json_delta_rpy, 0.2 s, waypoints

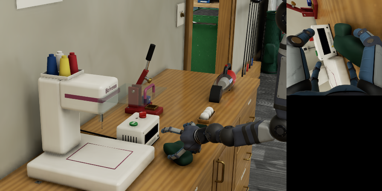R 457 19 78, 88 -11 -46, -24 74 -63, 132, tips 0 -74 147, 73 0 147, 0 74 147, -74 0 147. Base. Camera -768 1136 807, 75 -58 -31, -61 -80 1

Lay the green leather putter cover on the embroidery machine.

{"arm": {"position": {"x": 4.4, "y": -0.8, "z": -14.0}, "rotation": {"roll": 0.0, "pitch": 0.1, "yaw": 0.0}, "thumb": {"thumb_x": 0.0, "thumb_y": -0.1, "thumb_z": 0.0}, "index": {"index_x": 0.4, "index_y": 0.0, "index_z": -0.1}, "middle": {"middle_x": 0.0, "middle_y": -0.3, "middle_z": -0.2}, "ring": {"ring_x": -0.4, "ring_y": 0.0, "ring_z": -0.1}}}
